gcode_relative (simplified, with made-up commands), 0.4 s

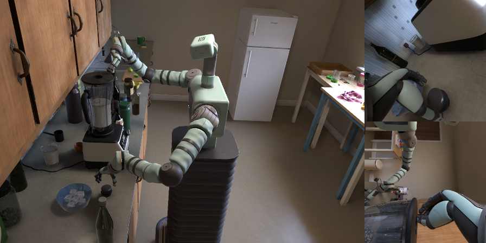R 489 -61 527, 47 61 -64, -48 78 39, 3, tips 13 31 104, 18 47 105, 4 47 105. L 467 262 76, 0 0 -100, -94 34 0, 67, tips 13 0 104, 18 -79 105, 4 -79 106. Base. Camera 212 1310 1036, -7 -86 -50, -100 4 7

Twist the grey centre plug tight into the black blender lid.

T1 G91 G1 X0.0 Y0.0 Z0.0 A0.0 B0.0 C0.0 S3.6
T2 G91 G1 X0.4 Y0.7 Z-3.8 A0.0 B0.0 C0.0 S67.2
